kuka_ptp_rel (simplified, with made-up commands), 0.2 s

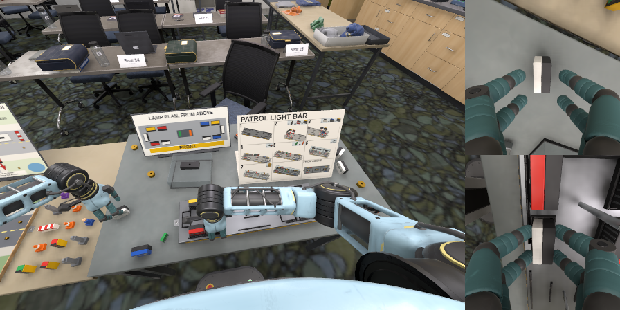R joints 40 16 -82 105 41 -94 81, 303 19 904, 1 0 -100, 100 4 1, 20, tips 19 -17 130, 19 20 131, -19 18 131, -19 -18 131. L joints 67 73 -96 98 -102 62 51, 418 387 918, 0 0 -100, 92 39 0, 39, tips 19 27 131, 19 -28 131, -19 -28 131, -19 28 131. Torso joints 841. Base. Camera 127 -9 1534, 60 -9 -79, -15 -99 0

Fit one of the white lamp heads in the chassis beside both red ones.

R: GRIP(5.2)
L: PTP_REL {A1 -0.33, A2 -0.50, A3 -0.13, A4 -0.66, A5 -0.07, A6 -0.45, A7 -0.07}
L: GRIP(38.8)
